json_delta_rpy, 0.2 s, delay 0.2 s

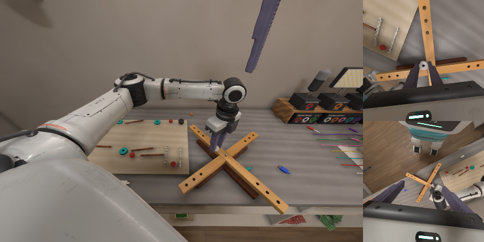R 372 8 474, 0 0 -100, 0 100 0, 128. L 490 119 109, -1 1 -100, 94 -33 -1, 31. Base. Head 36 40. Camera 139 49 527, 62 44 -64, 58 -81 0

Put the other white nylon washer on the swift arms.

{"left": {"position": {"x": 2.5, "y": -11.1, "z": -1.0}, "grip": 0.00}}
